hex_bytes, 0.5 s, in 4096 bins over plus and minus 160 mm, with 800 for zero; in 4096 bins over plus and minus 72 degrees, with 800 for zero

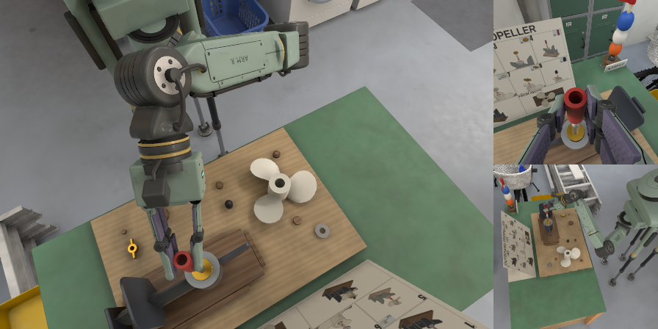R -97 423 48, 8 64 -76, -99 0 -11, 23. Base. Camera 736, -2 91 42, 100 2 0

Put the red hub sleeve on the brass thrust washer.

779802869800800800FFF800800800
